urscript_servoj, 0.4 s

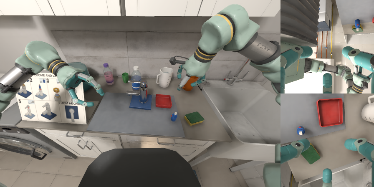R joints 101 46 -69 116 -138 135 -117, 474 -219 264, 31 0 -95, 70 -68 23, 66, tips 0 -41 146, 36 21 147, -36 21 147. L joints 77 56 -53 106 -74 105 34, 381 167 272, -32 -77 -55, 89 -6 -45, 57, tips 0 37 147, 32 -18 147, -32 -18 147. Torso joints 348. Base. Head -1 42. Camera 109 -1 529, 74 -1 -67, -2 -100 0
servoj([1.7708, 0.8013, -1.2075, 2.0333, -2.4024, 2.3567, -2.0503]) # right
rq_move(136) # right
set_thumb([0.000, -0.041, 0.146]) # right
set_index([0.036, 0.021, 0.147]) # right
set_middle([-0.036, 0.021, 0.147]) # right
servoj([1.3414, 0.9833, -0.9245, 1.8443, -1.2940, 1.8411, 0.5966]) # left
rq_move(152) # left
set_thumb([0.000, 0.037, 0.147]) # left
set_index([0.032, -0.018, 0.147]) # left
set_middle([-0.032, -0.018, 0.147]) # left
set_torso([0.348])
set_base([0.000, 0.000, 0.0000])
set_head([-0.0157, 0.7363])

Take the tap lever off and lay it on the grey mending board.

servoj([1.7707, 0.8023, -1.2060, 2.0351, -2.4016, 2.3568, -2.0494]) # right
rq_move(135) # right
servoj([1.6057, 0.6856, -1.1092, 1.6990, -1.6135, 2.0127, 0.0144]) # left
set_base([0.000, 0.000, 0.0002])
